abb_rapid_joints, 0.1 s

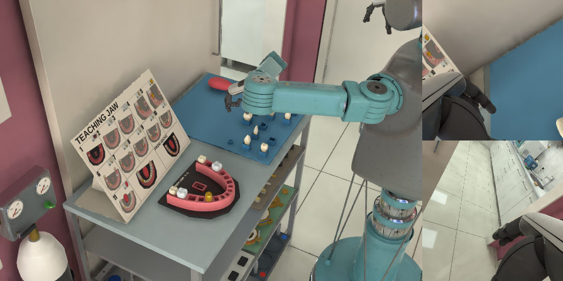R joints 68 74 -28 136 73 -104 61, 400 -330 272, 0 0 -100, 98 -20 0, 96, tips 15 -12 123, 21 106 124, 4 106 125. L joints 105 52 -108 115 53 -88 108, 513 290 114, 0 0 -100, -76 -65 0, 30, tips 15 -16 125, 15 -78 125, 7 -44 74. Torso joints 303. Base. Camera -481 1337 1133, 57 -53 -63, -68 -74 1
T_ROB_R: MoveAbsJ [67.7,73.8,-28.0,136.5,73.2,-103.9,61.0], vmax, fine, tool0;
T_ROB_R: g_MoveTo 96.0;
T_ROB_R: Set_thumb [15.0,-12.0,123.1];
T_ROB_R: Set_index [21.2,105.6,124.3];
T_ROB_R: Set_middle [4.1,106.3,125.3];
T_ROB_L: MoveAbsJ [105.0,51.8,-107.9,115.0,53.1,-87.7,108.2], vmax, fine, tool0;
T_ROB_L: g_MoveTo 29.5;
T_ROB_L: Set_thumb [15.2,-16.1,124.6];
T_ROB_L: Set_index [15.1,-77.7,125.2];
T_ROB_L: Set_middle [6.6,-43.7,73.6];
Set_torso [303.4];
Set_base [0.0,0.0,0.0];

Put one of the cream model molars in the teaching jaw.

T_ROB_R: MoveAbsJ [67.8,73.9,-27.9,136.5,73.3,-104.0,61.0], vmax, fine, tool0;
T_ROB_L: MoveAbsJ [105.4,49.0,-108.6,114.7,52.2,-83.1,103.5], vmax, fine, tool0;
T_ROB_L: g_MoveTo 29.6;
T_ROB_L: Set_thumb [14.8,-16.7,124.6];
T_ROB_L: Set_index [15.2,-77.6,126.0];
T_ROB_L: Set_middle [6.6,-43.7,73.5];
